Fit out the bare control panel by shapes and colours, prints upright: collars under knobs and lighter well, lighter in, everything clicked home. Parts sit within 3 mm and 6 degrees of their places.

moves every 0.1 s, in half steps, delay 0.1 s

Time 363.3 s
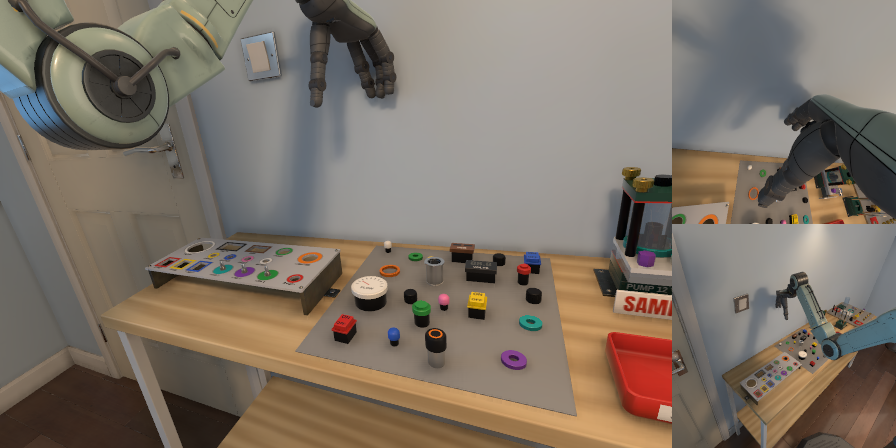C521 R502500423500600500577500564115t519487648i527625649m505626650r484626645e442491341

hold
Rm500498500
Ri497500500m500477498r500488501
Ri495500500m501448482r500451492
Ri493500499m502437455r502431465
Rm502456451r503443438
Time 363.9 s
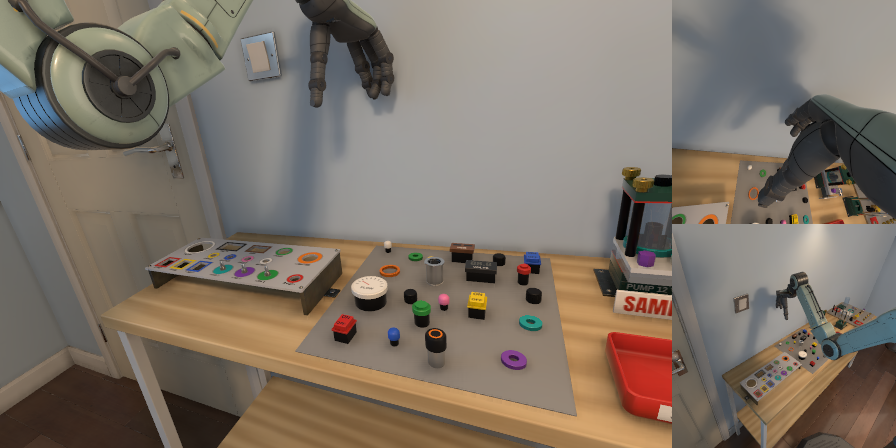C521 R502500423500600500577500564104t519487648i524625649m505596645r484604646e442491341

Rm502482467r504475447
Rm501496487
Rm500499493r500500492
Ri500501500m500500494
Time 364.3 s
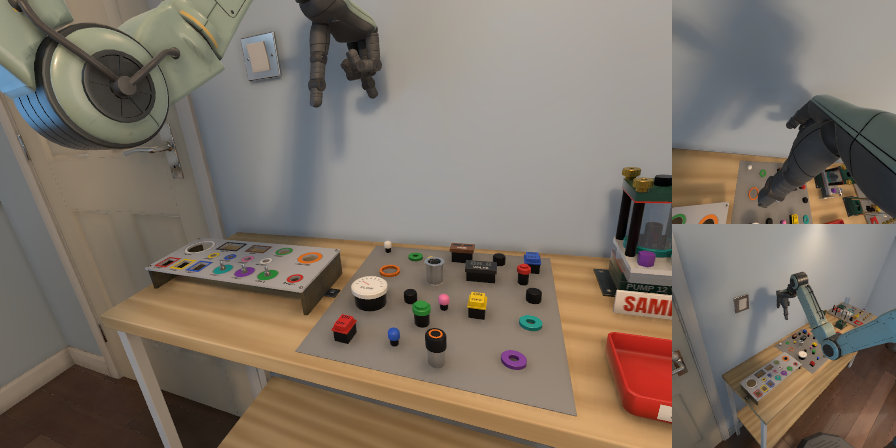C521 R502500423500600500577500564080t520487647i520621650m508553595r487548582e442491341

R499500490500498500500t500503501i500497500
R500500474500496500500t500507501i500493500
R501500462500492500500t500510501i500491500
R502500461500490500500t500510500i500491500
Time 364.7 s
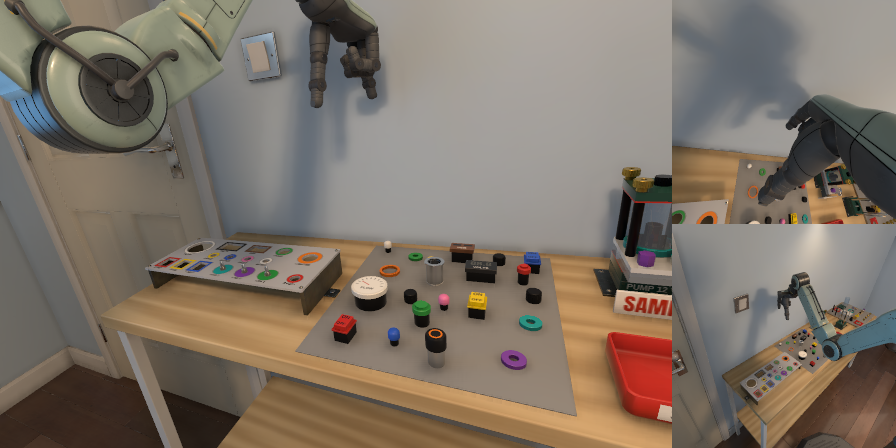C521 R502500420500600500576500565075t520490648i520616650m508553590r487548580e442492339

R503498459500488500500t500510500i500491500
R500500460500488500500t500510500i500490500
R500500460499488502500t500511500i500495500
R500500460499486502500t500504500i500496500
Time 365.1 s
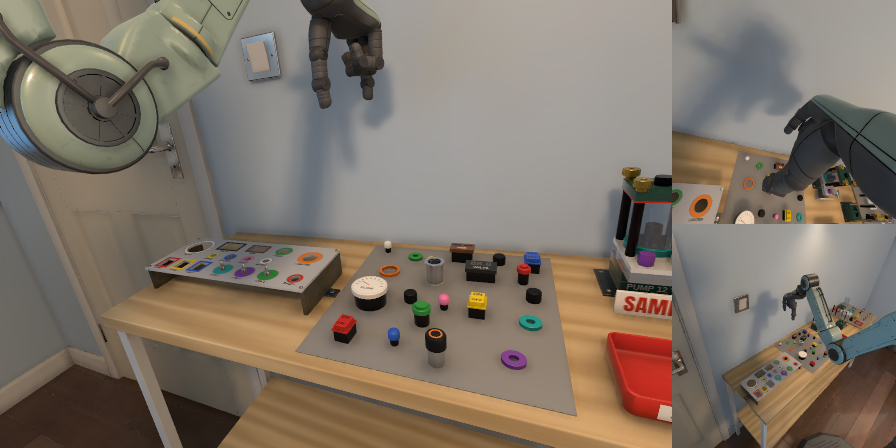C521 R502500411501600501570499572055t520504649i520604650m508553590r487548580e442496333

R502500461500484500500t500504500
R503500459500484500500t499500500
R500500460499486502500t500511500i501489500m500500498r500500498
R500500460499486502500t500501500i500499500m500499500r499500500
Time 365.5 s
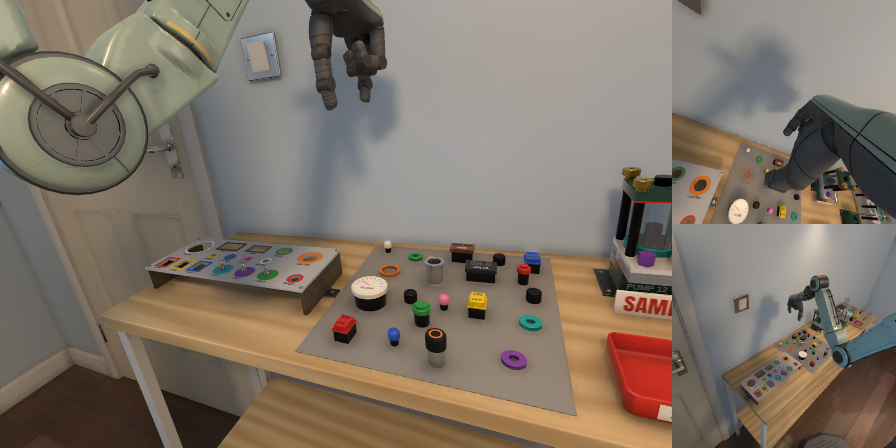C521 R502500402500600501561499579047t520510649i520600650m508553590r487548580e442498327

R500502460500486500500t501504500i500498500m500500501r499500500
R502500461500486500500t500497500i499505500m500500501r500500501
R502500461500486500500
R502504461499488502500
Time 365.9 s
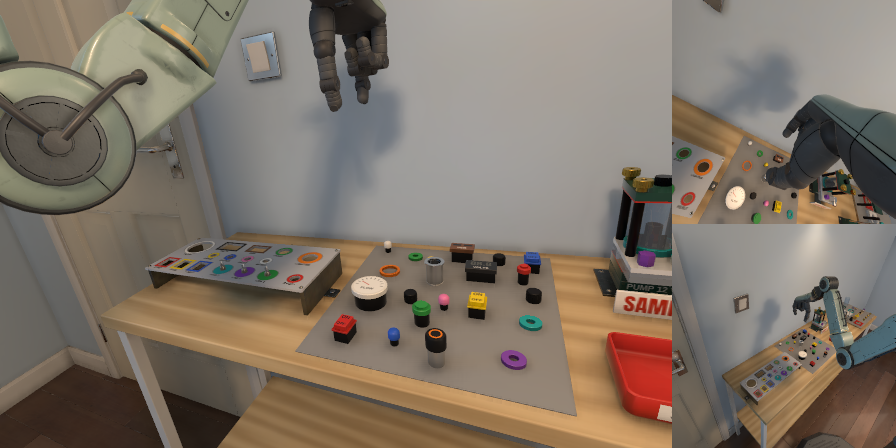C521 R502500394500600501552499585041t520514649i520597650m508552590r486548579e442500322

R502506461499490502500
R501508462498490499500
R500518464498492499500
R501526469499496502500
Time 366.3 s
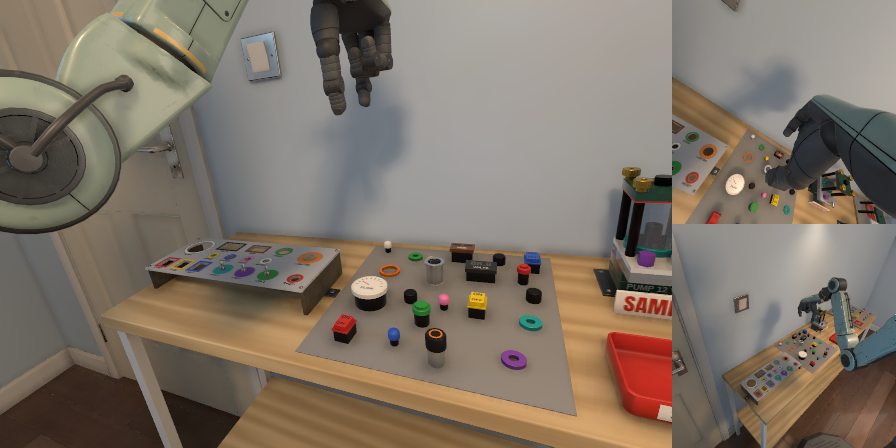C521 R502501385501600500544499590044t520513649i519599650m508552590r486548580e442501317

R501528479499498502500
R500528488
R500520496
hold
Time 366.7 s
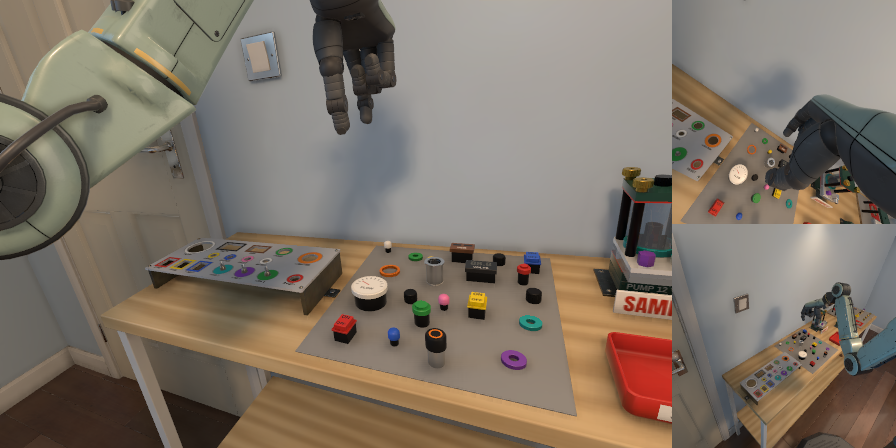C521 R502507380500600500542500591044t520513649i519599650m508552590r486548580e439503313

R500502500
hold
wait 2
R499504502
R499512502e498512499
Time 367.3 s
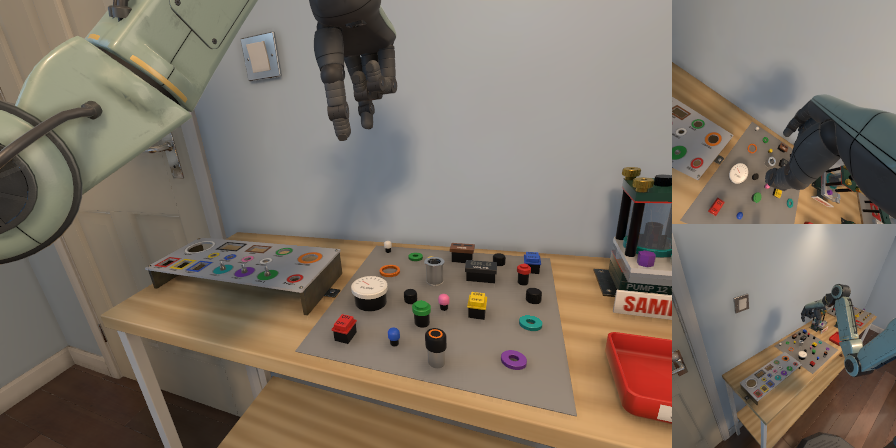C521 R502508380500600500542500591044t520513649i519599650m508552590r486548580e438504312

R500524500e500526500
R500534500e500538500
R500544500e497542498
R500550500e493544496
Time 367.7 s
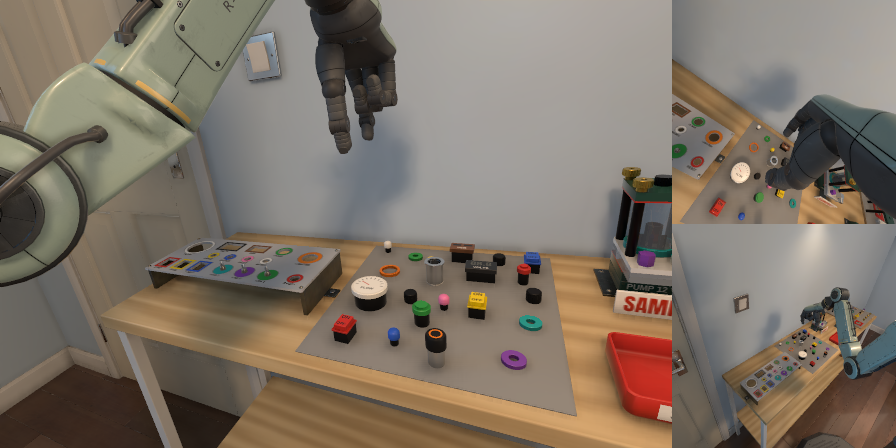C521 R502513380500600500542500591044t520513649i519599650m508552590r486548580e438508312

R500546500e497542498
R500540500e500540500
R500538500e500540500
R500540500e500540500
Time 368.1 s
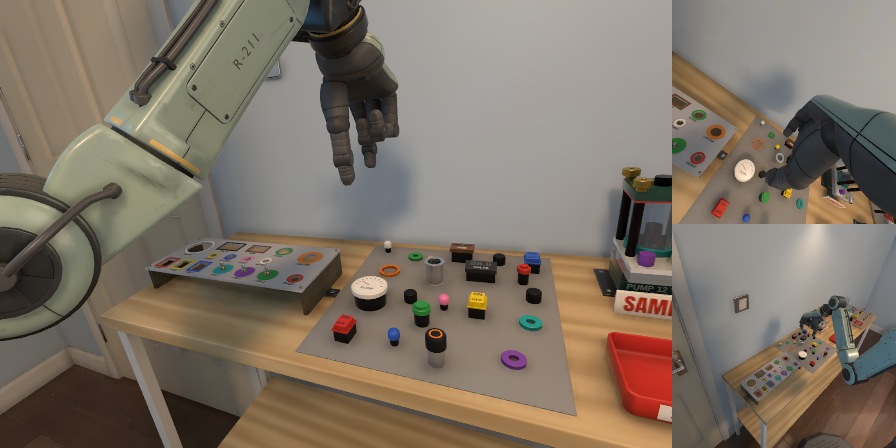C521 R502524380500600500542500591044t520513649i519599650m508552590r486548580e437518312

R500540500e498540499
R500536500e500538500
R500538500e500538500
R500536500e500540500
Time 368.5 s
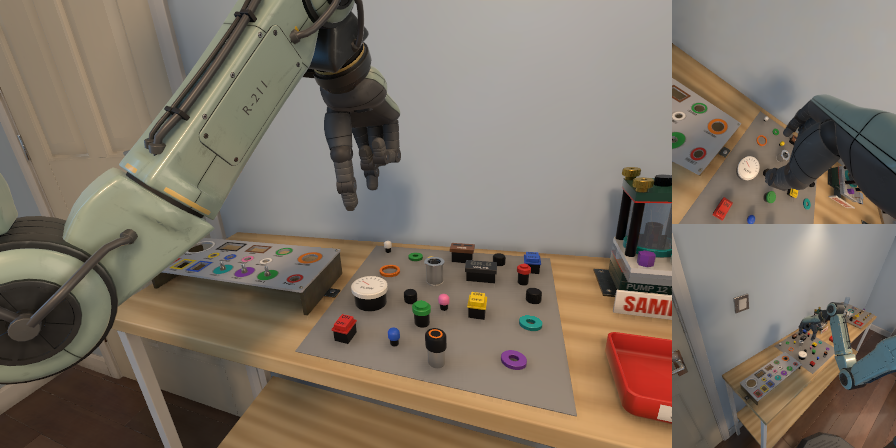C521 R502532380500600500542500591044t520513649i519599650m508552590r486548580e437526312

R500538500e500540500
R500538500e500540500
R500540500e498540499
R500536500e500540500
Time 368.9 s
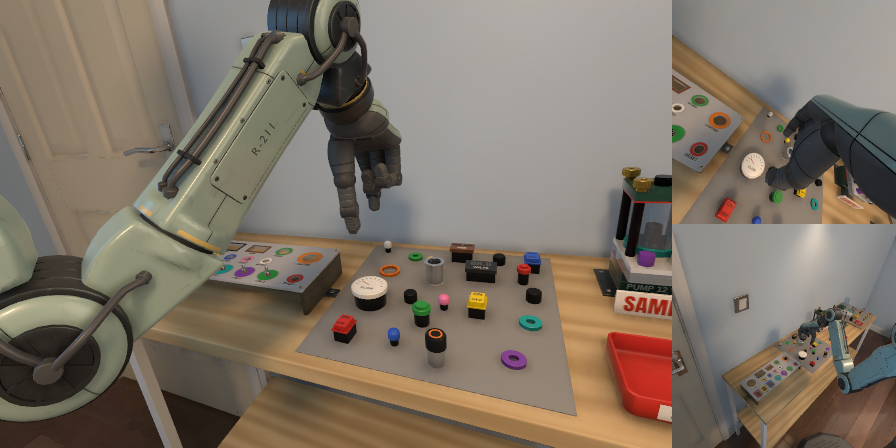C521 R502541380500600500542500591044t520513649i519599650m508552590r486548580e437535312

R500536500e500540500
R500534500e502538501
R500524500e505534503
R500510500e505520503
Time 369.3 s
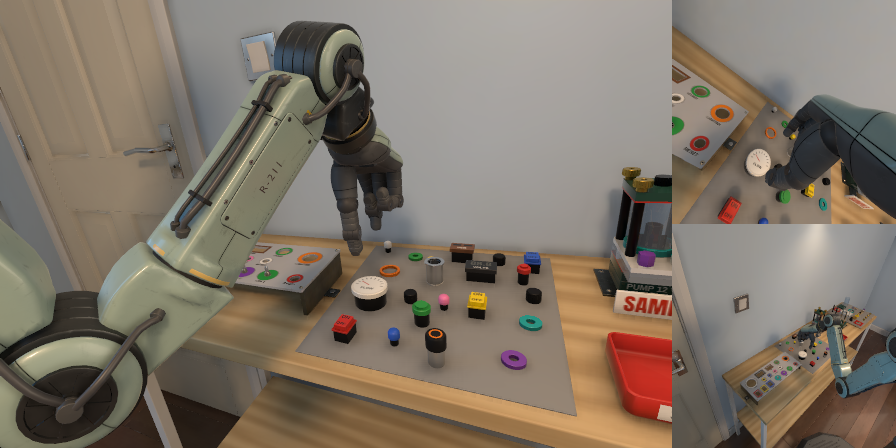C521 R502549380500600500542500591044t520513649i519599650m508552590r486548580e437544312

hold
hold
hold
hold
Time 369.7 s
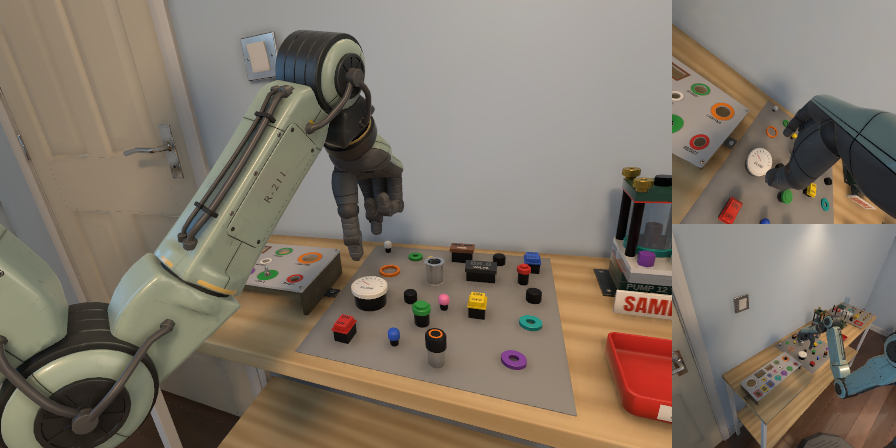C521 R502550380500600500542500591044t520513649i519599650m508552590r486548580e438546312

R497514501i500501500
R497524501t500496500i500504500
R497528501t500495500i500506500
R498530499
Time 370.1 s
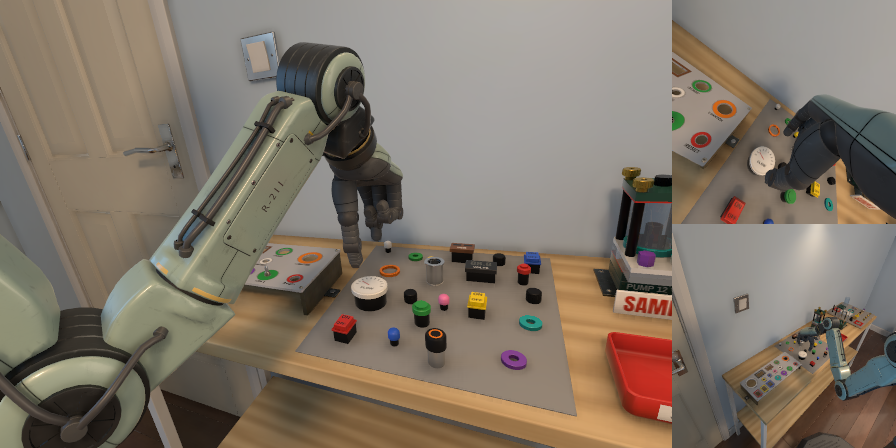C521 R502554380500600500542500591047t520511649i519602650m508552590r486548580e437547311

R500532500i500502500
R500532500501502498500
R500532500
R498532499
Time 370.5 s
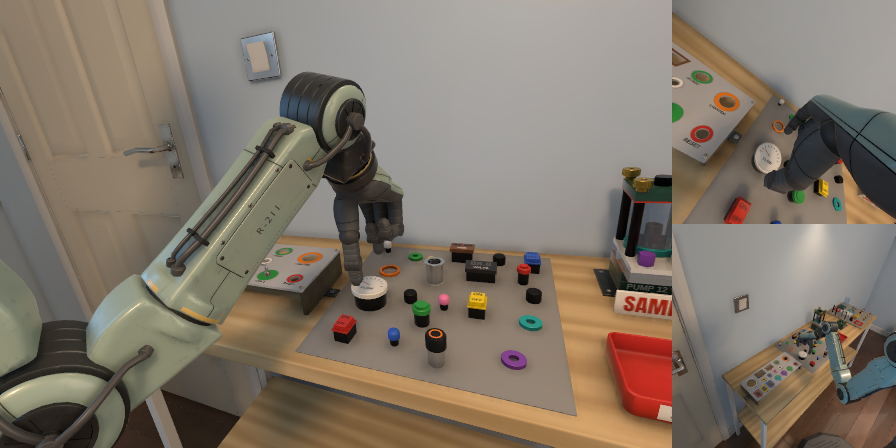C521 R502561380500600500543500590052t520508649i519605650m508552590r486548580e433548309

R500526500
R500522500
R500514500
hold
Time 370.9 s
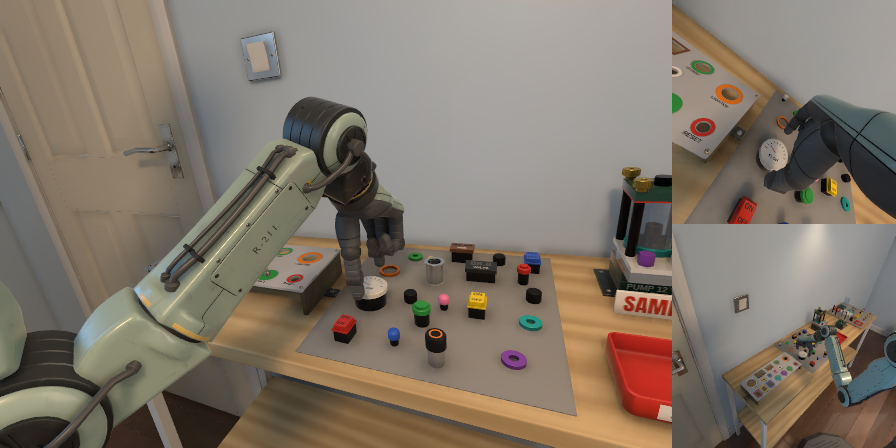C521 R502566380500600500543500590052t520508649i519605650m508552590r486548580e430549307

hold
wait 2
R499508502t500503500i500498500
R499518502t500504500i500496500
R500520500t500504500i500496500
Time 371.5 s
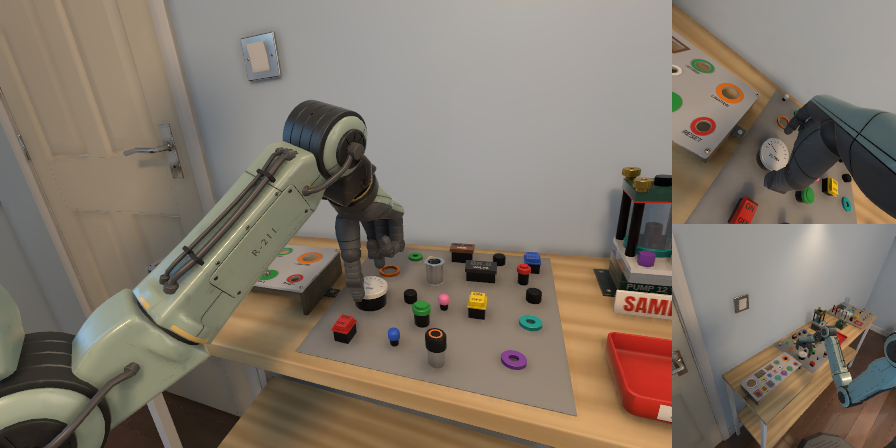C521 R501567380500600500543500590051t520508649i519605650m508552590r486548580e430549307

R500516500t500504500i500496500
Rt500503500i500496500
R500502500t500504500i500496500
Rt500504500i500495500
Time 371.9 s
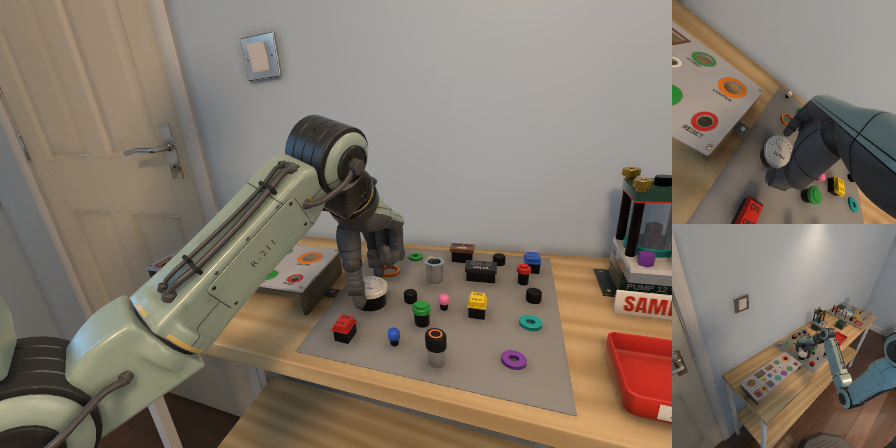C521 R501570380500600500543500590043t520513649i519599650m508552590r486548580e429549306

Rt500504500i500495500
R500500500499500502500t500504500i500495500
Rt500504500i500495500
Rt500499500i500494500
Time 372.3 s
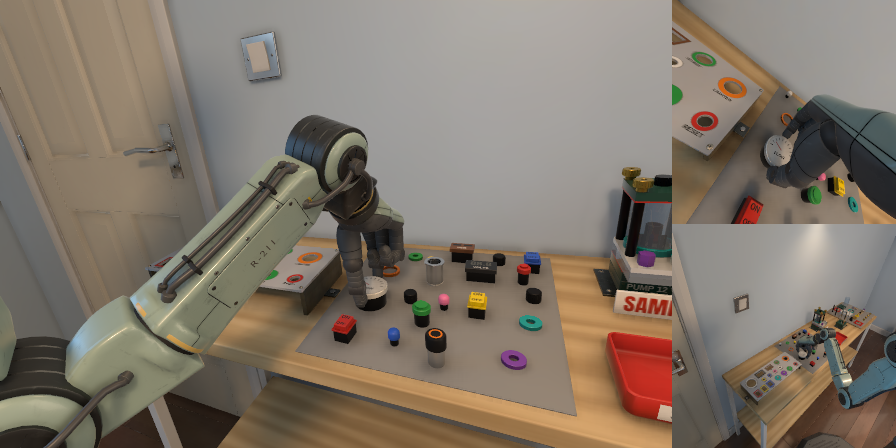C521 R501571380500600500543500590036t519517649i519593650m508552590r486548580e429549306

Rt500503499i500496499
Rt501511498i501490498m500500497r500500497
Rt501519497i502485497m500500496r500500496
Rt501519497i502484497m500500496
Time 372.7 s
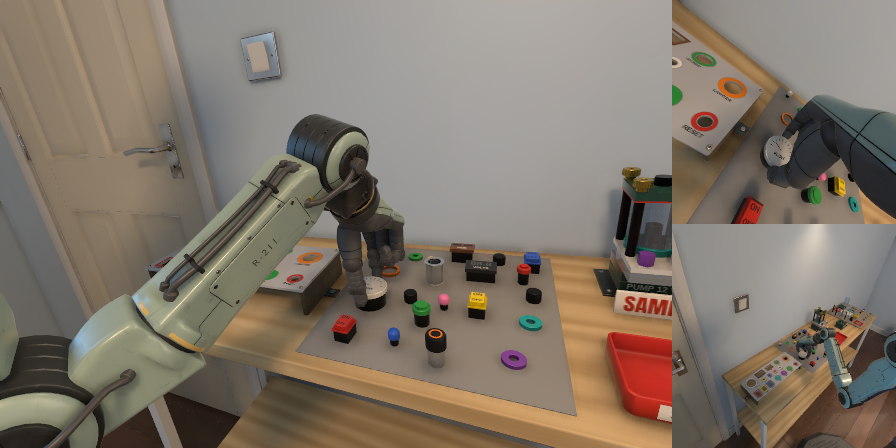C521 R501571380500600500543501590034t519518648i519591650m508552589r486548579e429549306

Rt501519497i502482497m500500496r500500496
R500496500m500500496
R500478500m500500496r500500497
R499454502m500500496r500501497
